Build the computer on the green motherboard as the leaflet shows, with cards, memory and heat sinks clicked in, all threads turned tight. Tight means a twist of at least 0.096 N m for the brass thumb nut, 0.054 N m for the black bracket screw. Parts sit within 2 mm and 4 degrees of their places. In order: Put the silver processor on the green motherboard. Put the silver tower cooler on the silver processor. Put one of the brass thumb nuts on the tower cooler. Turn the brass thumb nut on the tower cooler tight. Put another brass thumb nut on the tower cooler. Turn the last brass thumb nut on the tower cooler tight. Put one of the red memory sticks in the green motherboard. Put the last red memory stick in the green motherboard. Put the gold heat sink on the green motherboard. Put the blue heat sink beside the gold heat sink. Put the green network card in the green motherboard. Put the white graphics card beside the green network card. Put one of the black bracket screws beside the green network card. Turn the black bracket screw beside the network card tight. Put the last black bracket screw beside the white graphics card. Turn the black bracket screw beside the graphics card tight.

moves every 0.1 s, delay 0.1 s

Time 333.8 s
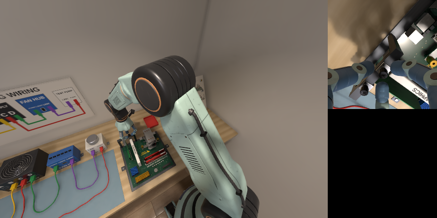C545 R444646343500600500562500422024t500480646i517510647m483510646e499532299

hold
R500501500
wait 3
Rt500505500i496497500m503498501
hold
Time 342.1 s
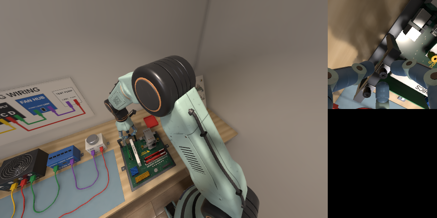C545 R445646344501600500561499421024t500480646i517510647m483510646e499532299

hold
hold
R500501500t500504500i496498500m504498500
R500502500
R500502500t500504501i496498500m504498500
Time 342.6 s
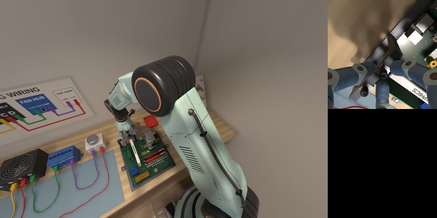C545 R445646344501600500562500421020t500482646i516509647m484509646e499532299

Rt500504501i495497500m504497500
Rt500504500m504497500
R500500499500503500500t500505500i495497500m504497500
R500500500500523500500t500502498i497498498m503499498
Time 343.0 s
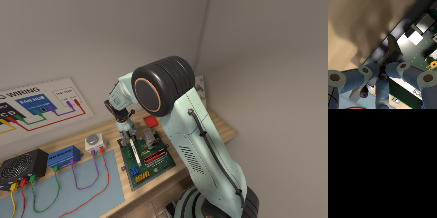C545 R445647344501600500561500421010t500487647i511507647m488507647e498532299

R500500500500544500500t500505497i493496495m507496496
R500501500500554500500t500509495i488494492m511493493
R500500500500556500500t500509495i486494492m512492492
R500499500500556500500
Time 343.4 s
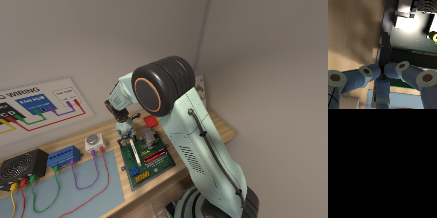C545 R445647343500600500493500400007t500489646i511505646m490506646e499532299

R499499500500556500500
R499499500500556500500
R500499500500555500500i487495493m510492493
R500499500500556500500
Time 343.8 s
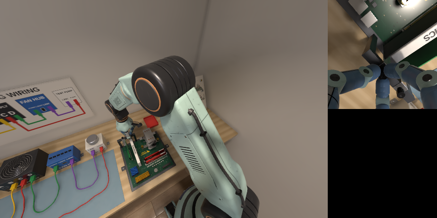C545 R445647343500600500427500431007t500489645i511505646m490506646e498532299

R499499500500556499500
R499499500500556499500
R499499500500555500500
R500499500501555500500
